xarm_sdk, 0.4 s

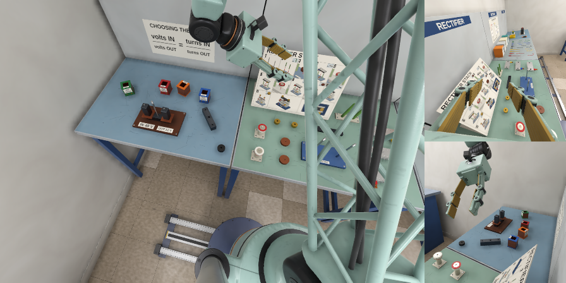R 652 119 363, 34 -77 -53, -93 -21 -29, 80. Camera 42 227 817, 46 13 -88, 26 -96 0
arm.set_servo_cartesian([651.6, 118.8, 363.3, -151.6, -52.6, -100.7])
arm.set_gripper_position(388)

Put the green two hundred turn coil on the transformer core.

arm.set_servo_cartesian([627.5, 190.0, 324.3, -155.8, -52.6, -115.5])
